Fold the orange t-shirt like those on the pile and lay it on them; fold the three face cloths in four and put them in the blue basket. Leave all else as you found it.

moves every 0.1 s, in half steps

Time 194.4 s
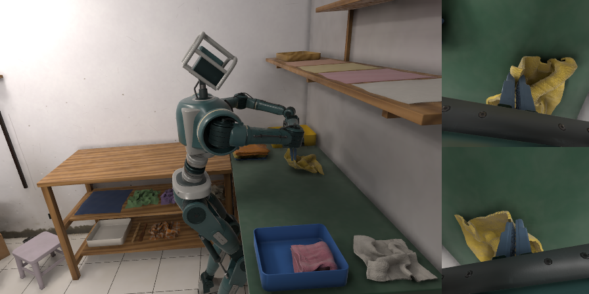C521 R585658595506600499401506513004e565600522 L592659640506600499598493481004e520589666

R499466489499508503500 L496466500501488502500
R499472494 L497472499
R500480496 L497482499500496500500
L498490501
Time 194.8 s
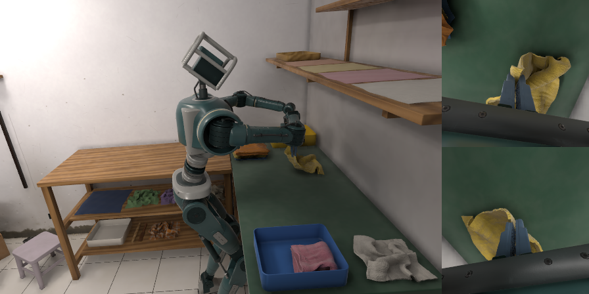C521 R585652593505600498401505515004e566597521 L592654639506600499599494485004e520586667

R499498498
L500500500
R500500500
hold
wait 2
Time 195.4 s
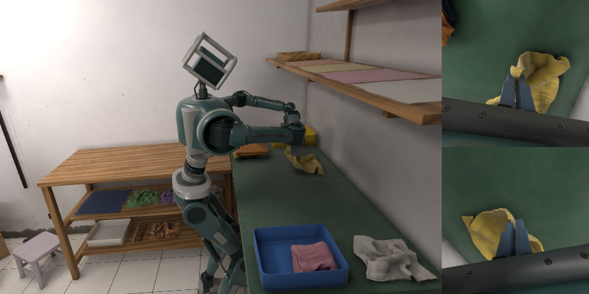C521 R585652593505600498401505515004e566597521 L592654640506600499599494485004e520586667

R502490499502498499500 L500490500500498500500
R503478496503496496500 L500478500500496500500
R504464494501496497500 L500464500500494500500
R504456494499496498500 L498454501
